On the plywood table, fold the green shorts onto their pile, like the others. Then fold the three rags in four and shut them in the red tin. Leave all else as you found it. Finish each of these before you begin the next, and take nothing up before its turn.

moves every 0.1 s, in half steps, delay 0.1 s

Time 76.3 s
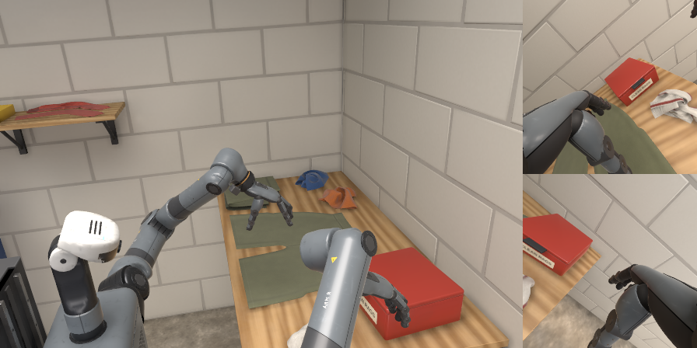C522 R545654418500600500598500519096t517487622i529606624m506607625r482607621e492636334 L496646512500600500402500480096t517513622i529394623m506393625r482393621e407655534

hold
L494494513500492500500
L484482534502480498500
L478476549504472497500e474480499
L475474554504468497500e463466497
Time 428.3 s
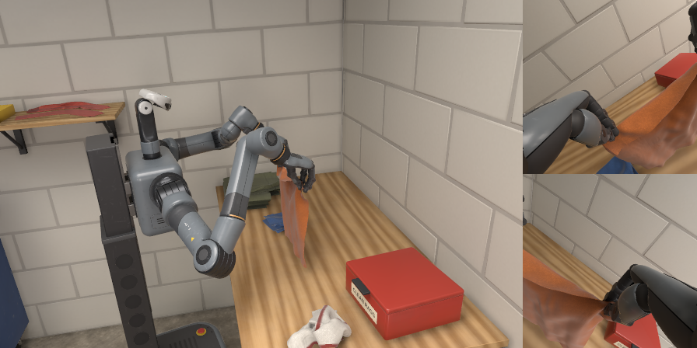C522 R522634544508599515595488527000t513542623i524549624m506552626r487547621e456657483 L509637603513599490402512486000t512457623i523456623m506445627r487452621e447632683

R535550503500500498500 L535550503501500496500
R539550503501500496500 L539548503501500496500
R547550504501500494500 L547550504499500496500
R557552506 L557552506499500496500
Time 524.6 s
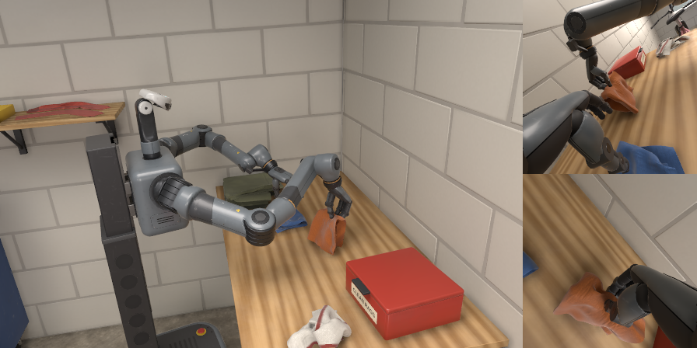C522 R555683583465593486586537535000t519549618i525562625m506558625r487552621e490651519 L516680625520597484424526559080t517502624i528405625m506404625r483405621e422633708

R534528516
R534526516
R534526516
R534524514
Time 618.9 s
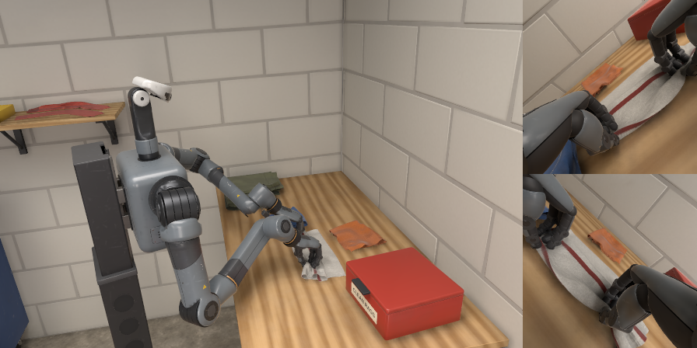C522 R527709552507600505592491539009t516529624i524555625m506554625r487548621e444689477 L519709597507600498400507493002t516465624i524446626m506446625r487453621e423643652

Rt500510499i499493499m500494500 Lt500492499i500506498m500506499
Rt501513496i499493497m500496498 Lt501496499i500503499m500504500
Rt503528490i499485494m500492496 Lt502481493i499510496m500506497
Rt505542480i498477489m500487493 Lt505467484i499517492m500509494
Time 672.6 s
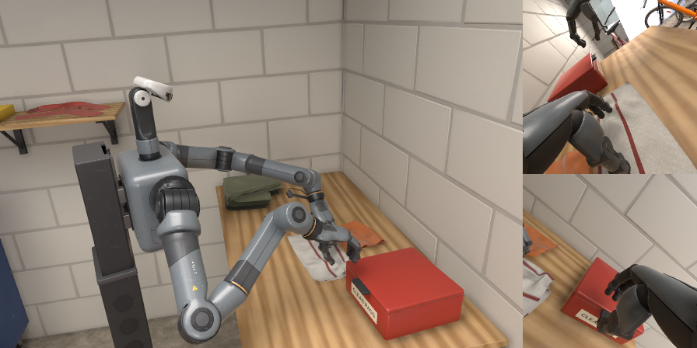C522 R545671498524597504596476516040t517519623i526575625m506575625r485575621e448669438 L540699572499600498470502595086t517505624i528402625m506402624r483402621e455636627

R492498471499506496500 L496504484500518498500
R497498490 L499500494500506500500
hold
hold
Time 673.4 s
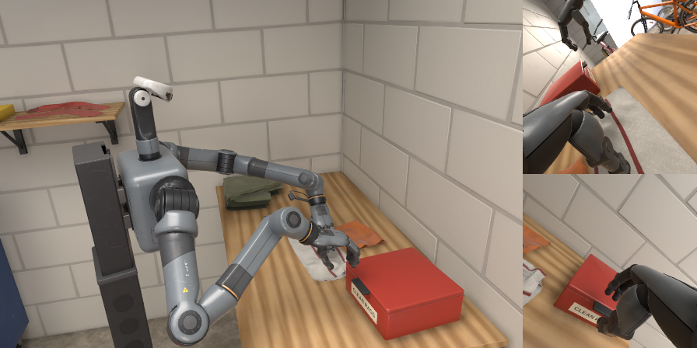C522 R544671494525597503596474513040t517519623i526575625m506575625r485575621e445669438 L540702570499600498477502597086t517505624i528402625m506402624r483402621e456638624

L500532498
L500520498
hold
hold
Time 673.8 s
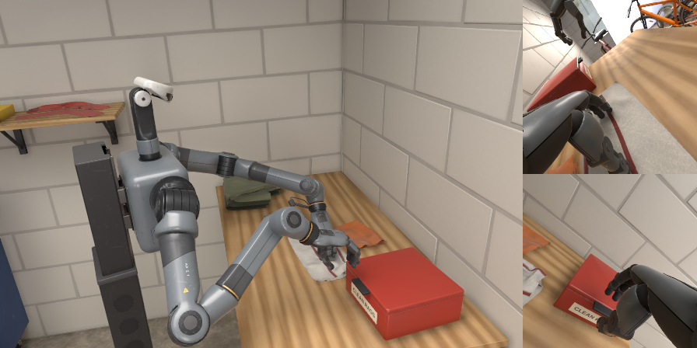C522 R544671494525597503596474513040t517519623i526575625m506575625r485575621e445669438 L540707570499600498477502597086t517505624i528402625m506402624r483402621e456639622

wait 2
L500506500
L500514500
L500516500
L500514500
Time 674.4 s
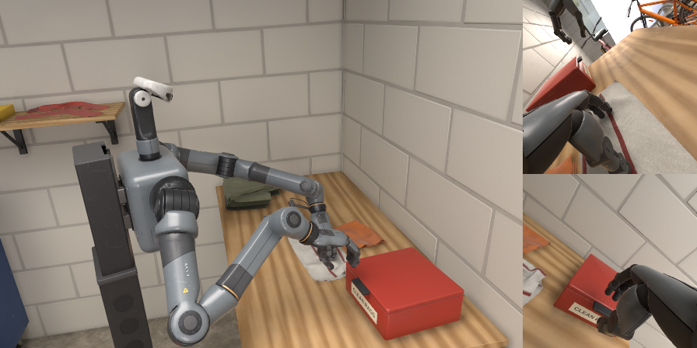C522 R544671494525597503596474513040t517519623i526575625m506575625r485575621e445669438 L540709570499600498477502597086t517505624i528402625m506402624r483402621e456640621

L500510500
hold
L498508502498500500500t500498500
hold
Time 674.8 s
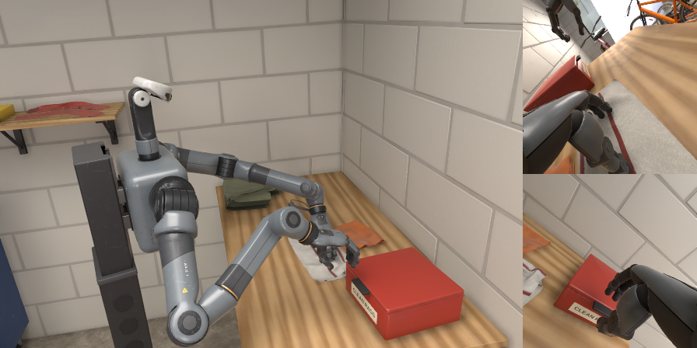C522 R544671494526597503596474513040t517519623i526575625m506575625r485575621e445669438 L540709570499600498477501597087t517506623i528402625m506402624r483402621e457640621

hold
Lt500495501i500502500m500503501r500503500
Lt500493501i500504500m500506501r500505500
L500508502i500504500
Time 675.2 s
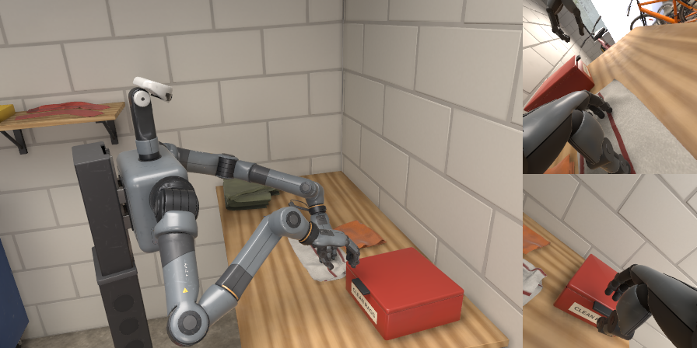C522 R544671494525597503596474513040t517519623i526575625m506575625r485575621e445669438 L540709570499600498477502597084t517505623i528404625m506403625r483405621e456640621

Li500504500m500505500r500505500
Lt500494500i500504500m500504500r500505500
Li500504500m500505500r500505500
Lt500493500i500504500m500505500r500505500
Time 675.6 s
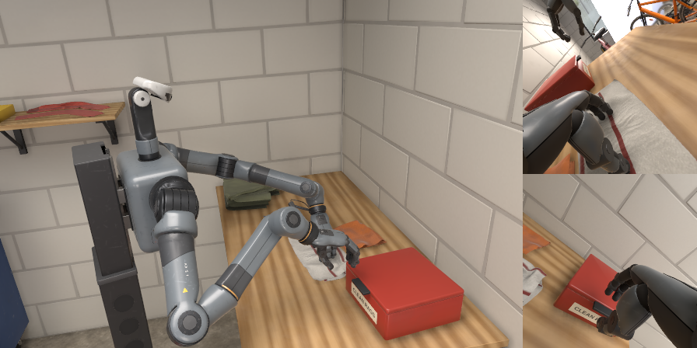C522 R544671494526597503596474513040t517519623i526575625m506575625r485575621e445669438 L540709570499600498477502597078t517503623i528409625m506407625r484411621e456640621

Lt500492501i500504500m500505500r500505500
Lt500492501i500504500m500505500r500505500
Lt500492501i500504500m500505500r500505500
Li500504500m500505500r500505500
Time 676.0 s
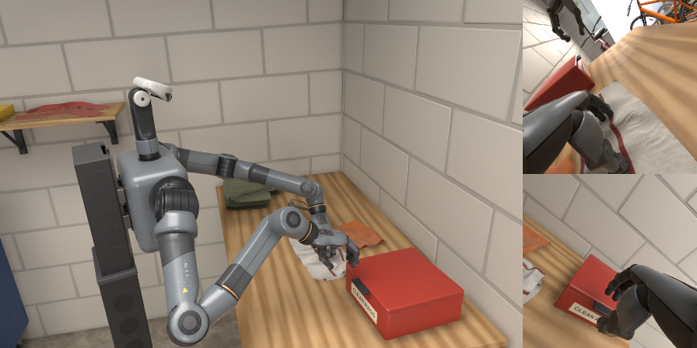C522 R544671494526597503596474513040t517519623i526575625m506575625r485575621e445669438 L540709570499600498477502597071t517501623i527414625m506412625r484417621e456640621

Li500505500m500505500r500505500
Li500504500m500505500r500505500
Li500505500m500505500r500505500
Li500505500m500505500r500505500
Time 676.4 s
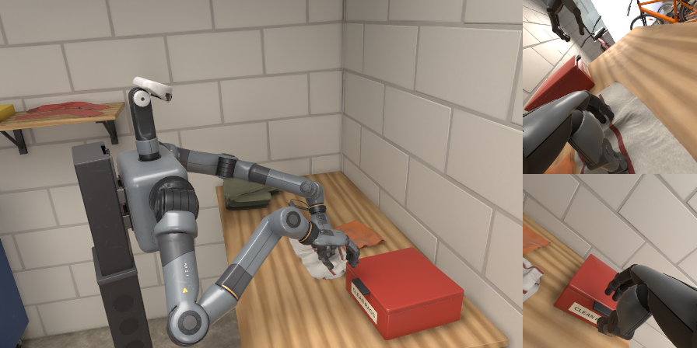C522 R544671494526597503596474513040t517519623i526575625m506575625r485575621e445669438 L540709570499600498477501597065t517500623i527419625m506417625r485423621e456640621

Lt500498500i500505500m500505500r500505500
Li500505500m500505500r500505500
Li500505500m500505500r500505500
L498508500i499506500m500505500r500505500
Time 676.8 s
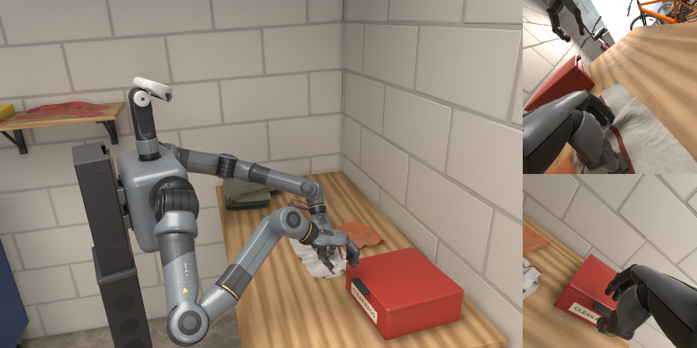C522 R544671494525597503596474513040t517519623i526575625m506575625r485575621e445669438 L540709570499600498477502597060t517500623i526424625m506423624r485429621e456640621

Li499506500m500505500r500505500
Li499506500m500505500r500505500
L498508500498500500500i499506499m500505500r500505500
L498506500496500501500i499506499m500505500r500505500
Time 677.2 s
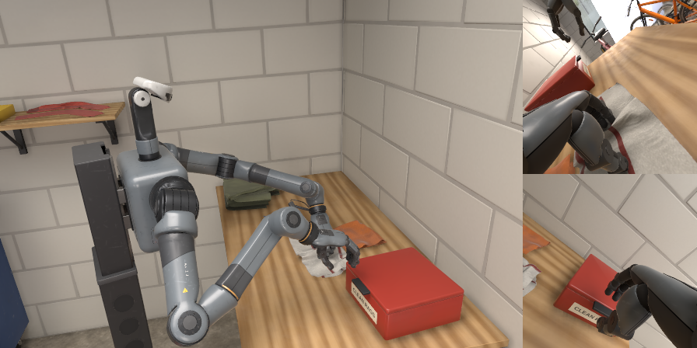C522 R544671494525597503596474513040t517519623i526575625m506575625r485575621e445669438 L540709570499600498477502597054t516500623i526430625m506429624r486435621e456640621

Li499506500m500505500r500505500
L500506500m500505500r500505500
L500506500496500499500i500504500m500505500r500505500
Li499506500m500505500r500505500
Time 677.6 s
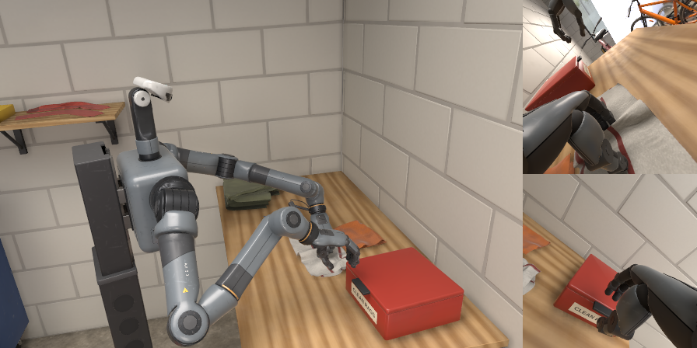C522 R544671494525597503596474513040t517519623i526575625m506575625r485575621e445669438 L540709570499600497477503597048t516500623i525436625m506435625r486441621e456640622

L498504500m500505500r500505500
L500506500496500501500i500505500m500505500r500506500
L500506500i499506500m500505500r501506500
Li499506500m500505500r501506500
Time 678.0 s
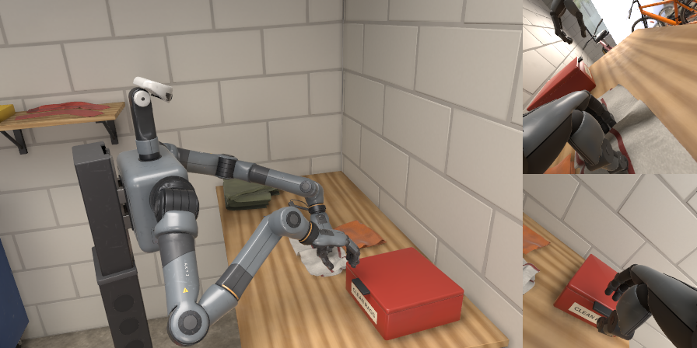C522 R544671494525597503596474513040t517519623i526575625m506575625r485575621e445669438 L540709570499600496477504597041t517499623i524443625m506441625r487448621e456641622

Li499506500m500505500r500505499
Li499507499m500505500
Li499507499m500505500
Lm500505500r500501500
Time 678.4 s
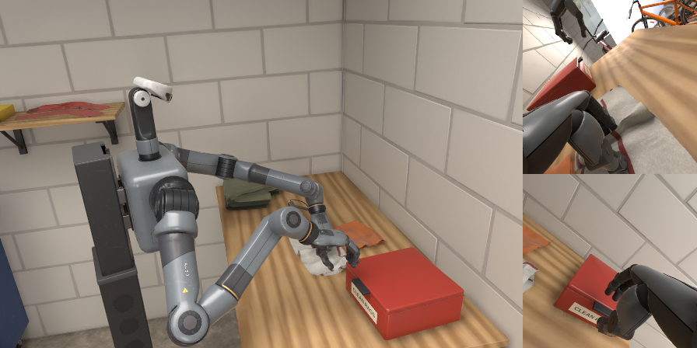C522 R544671494525597503596474513040t517519623i526575625m506575625r485575621e445669438 L540709570499600496477504597034t516499623i524450625m506447625r487452621e456641622

Lm500506500
Lt500494501m500501500
Lt501477499i499508496m500504497
Lt502461495i499516492m500507495
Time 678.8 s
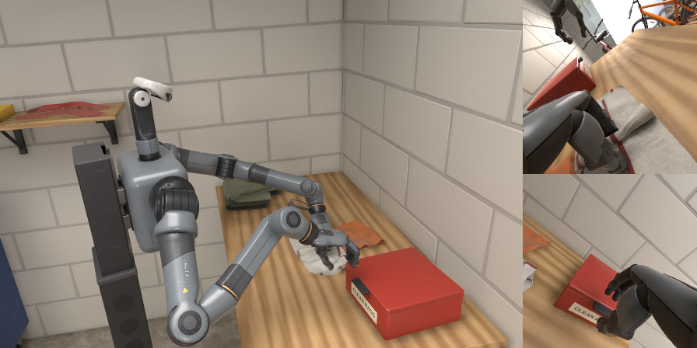C522 R544671494525597503596474513040t517519623i526575625m506575625r485575621e445669438 L540709570499600496477504597026t516497624i523457622m506451624r487453621e456641622

Lt504450488i499518489m500514493
Lt504460487i499511493m500511495
Lt504463487m500507497
Lt504463486
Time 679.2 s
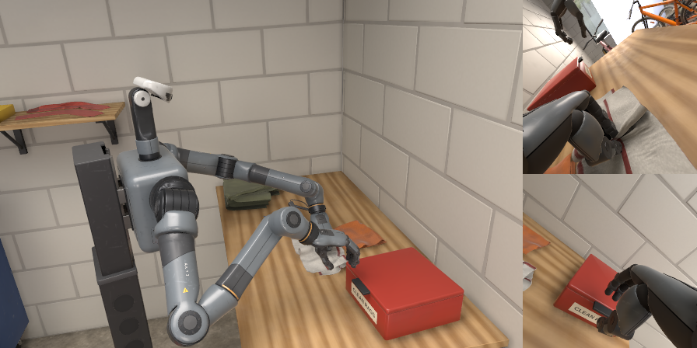C522 R544671494525597503596474513040t517519623i526575625m506575625r485575621e445669438 L540709570499600495477505597002t517478623i523461620m506458621r487453621e456641622

Lt504463486
Lt504462485
hold
L498506500
L497506506502500500500
L497508510
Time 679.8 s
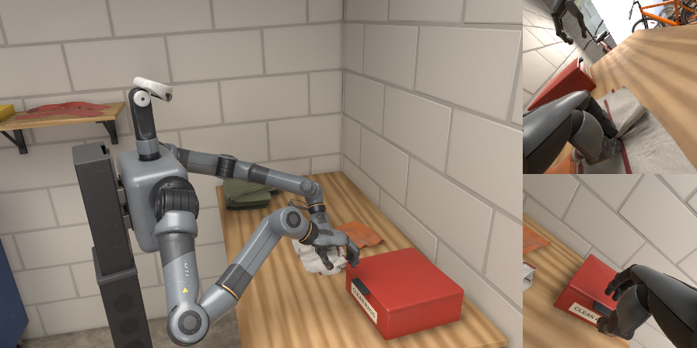C522 R544671494525597503596474513040t517519623i526575625m506575625r485575621e445669438 L540709570500600495477505597002t517477623i523461621m506458622r487453621e455641623

L496508513
L496508515500500502500m500507496
L496508517
L496508517
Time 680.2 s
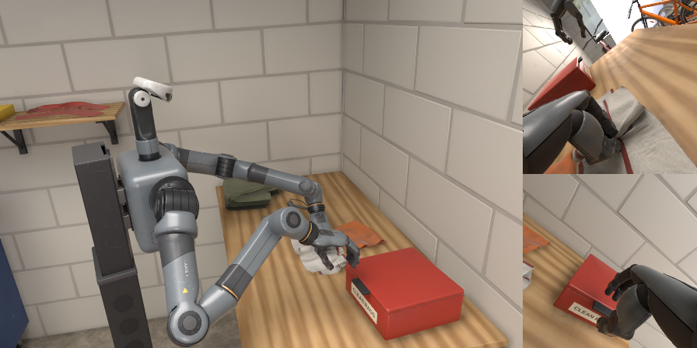C522 R544671494525597503596474513040t517519623i526575625m506575625r485575621e445669438 L539709572500600496477504597002t517477623i523461621m506457622r487453621e455641624

L496508517
L496508515
L496508515
L494508517
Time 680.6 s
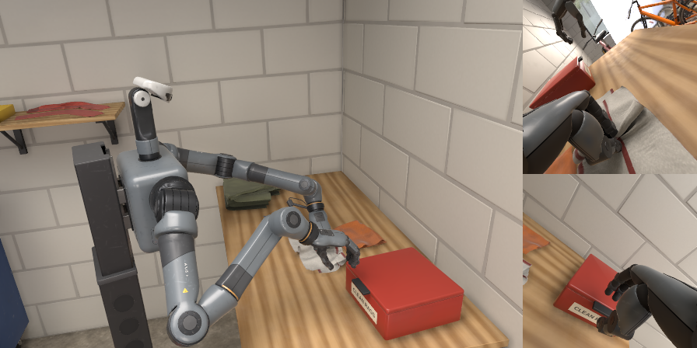C522 R544671494525597503596474513040t517519623i526575625m506575625r485575621e445669438 L539709575500600496477504597002t517477623i523460621m506457622r487453621e454641625

L494508517
L496508517
L496508515
L496508513
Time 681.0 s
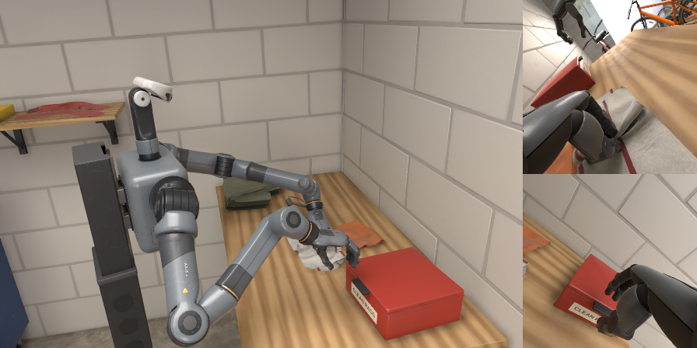C522 R544671494525597503596474513040t517519623i526575625m506575625r485575621e445669438 L538709577500600496477504597002t517477623i523460621m506457622r487453621e453641627

hold
hold
L499504504
L499490504502500502500
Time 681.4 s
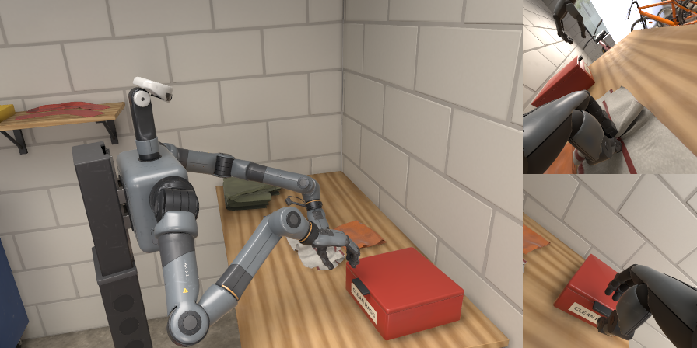C522 R544671494525597503596474513040t517519623i526575625m506575625r485575621e445669438 L538709578500600496477504597002t517477623i523460621m506457622r487453621e453641627

L498474502e500480512
L498462500502500500500e500474516
L498458498504500499500
L498458498
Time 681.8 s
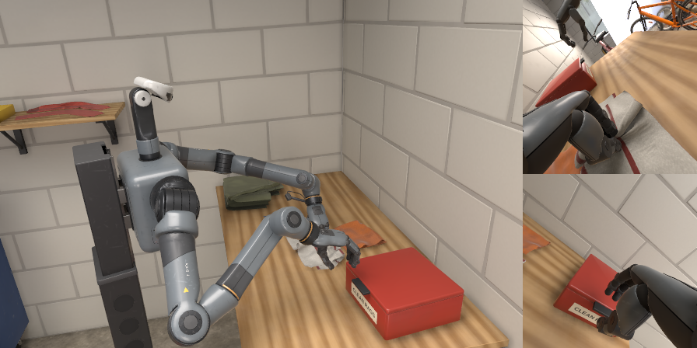C522 R544671494525597503596474514040t517519623i526575625m506575625r485575621e445669438 L537702579499600498477502597001t517476623i523460621m506458622r487453621e453637630

L499458496502502500500
L500458498502502500500
L498458500502500500500
L494454497502494500500
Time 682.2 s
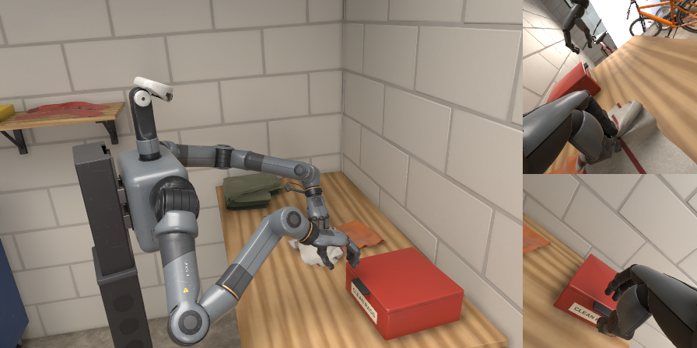C522 R544671494525597503596474513040t517519623i526575625m506575625r485575621e445669438 L537693578500600499477500597001t517476623i523460621m506458622r487453621e452633632

L491448495502488500500
L489446493500486500500e487470526
L489448493500486500500e487468524
L489448493500486500500
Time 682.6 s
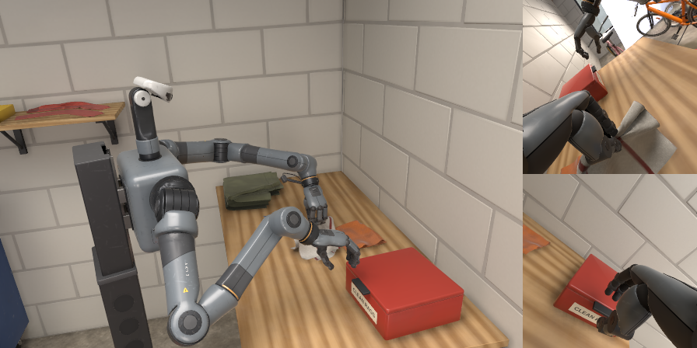C522 R544671494525597503596474513040t517519623i526575625m506575625r485575621e445669438 L535682577500600500468500595001t517476623i523460621m506458622r487453621e450627638

L491446493500486500500
L491446493500486500500
L489452493500486502500
L483470492500478502500
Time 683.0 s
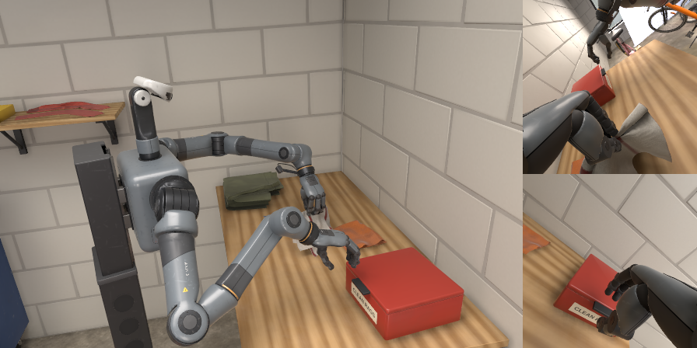C522 R544671494525597503596474513040t517519623i526575625m506575625r485575621e445669438 L533670575500600500458500591001t516476623i523459621m506458622r487453621e448621641

L479488491501472504500
L476498489501470504500e482482519
L474500489503468504500
L474500489503468504500
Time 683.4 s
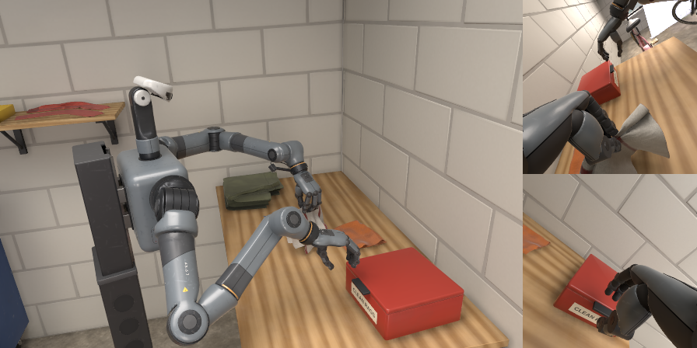C522 R544671494525597503596474513040t517519623i526575625m506575625r485575621e444669438 L528669573497600501439498579001t516476623i523459621m506458622r487453621e444618645

L474500487503468504500
L476500489503466504500
L476500489501466504500
L476498489501468504500
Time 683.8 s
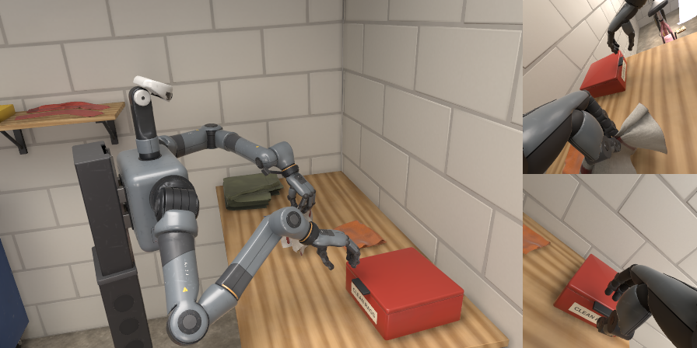C522 R544671494525597503596474513040t517519623i526575625m506575625r485575621e444669438 L523669571495600501421495562001t516476623i523459621m506458622r487453621e441616648

L474500489503468504500
L474500489503468504500
L476500489503466504500e500494500
L477500491503466504500
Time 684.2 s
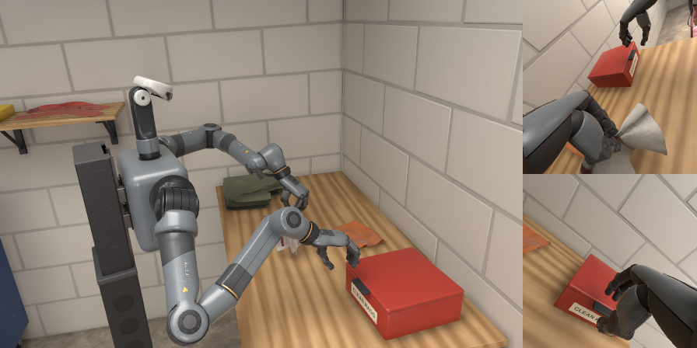C522 R544671494525597503596474513040t517519623i526575625m506575625r485575621e445669438 L517669569492600501409492541001t515475623i523459621m506458622r487453621e441616648

L476498489503468504500
L476498489503468504500
L474500489503468504500
L474500489501468506500
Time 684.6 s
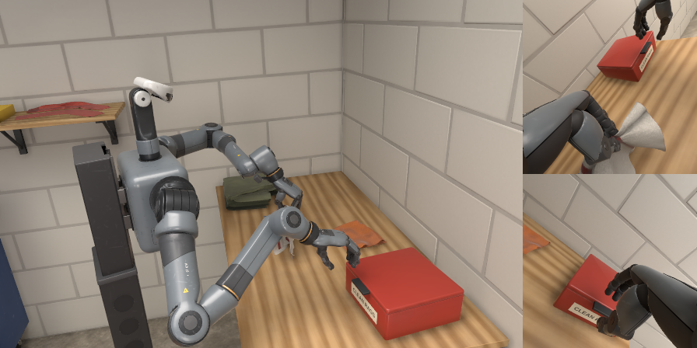C522 R544671494525597503596474513040t517519623i526575625m506575625r485575621e445669438 L512668567490599501402490517000t515475622i523459621m506457622r487453621e442616647

L474500489501468506500
L477498491503468504500
L478498489503470504500
L487500494502482502500
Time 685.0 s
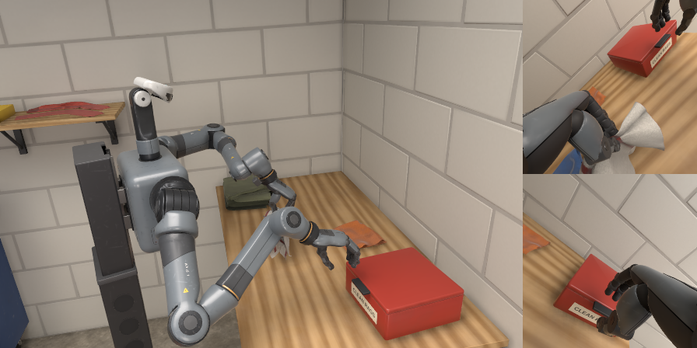C522 R544671494525597503596474513040t517519623i526575625m506575625r485575621e445669438 L507668564487599499401487494000t515475622i523459621m506457622r487453621e445616644

L494500497
L498500500
hold
hold
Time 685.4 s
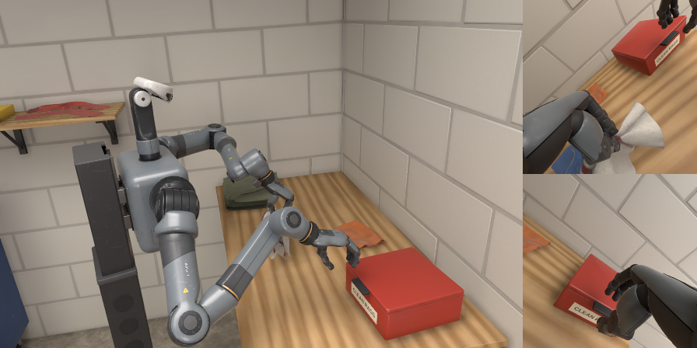C522 R544671494525597503596474513040t517519623i526575625m506575625r485575621e445669438 L506668564487599499401487491000t515475622i523459621m506457622r487453621e445616644

hold
hold
L500500500500498500500
hold
